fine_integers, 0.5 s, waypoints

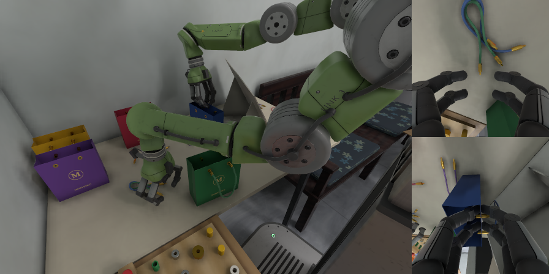R 524 -6 141, -31 1 -95, -4 -100 0, 0, tips 19 -5 146, 18 6 146, -18 7 146, -18 -5 147. L 358 321 26, 0 0 -100, 32 -95 0, 43, tips 19 29 130, 18 -29 130, -18 -29 130, -18 29 130. Base. Camera -17 477 509, 60 -54 -59, -67 -74 -2
52420,-639,14138,-30979,639,4930,0,1852,-528,14606,1842,641,14643,-1842,704,14607,-1842,-545,14650,35806,32094,2572,-30989,-5091,-28,4265,1879,2947,13043,1842,-2918,13040,-1842,-2948,13035,-1842,2914,13019,0,0,0

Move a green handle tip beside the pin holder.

52428,-609,14068,-31000,636,4905,0,1914,1270,13603,1842,-2047,12961,-1842,-1092,13706,-1842,1170,13835,35504,32067,481,-30938,-5505,25,2712,1879,2387,13043,1842,-1961,13034,-1842,-1991,13030,-1842,2079,13016,-51,-10,0
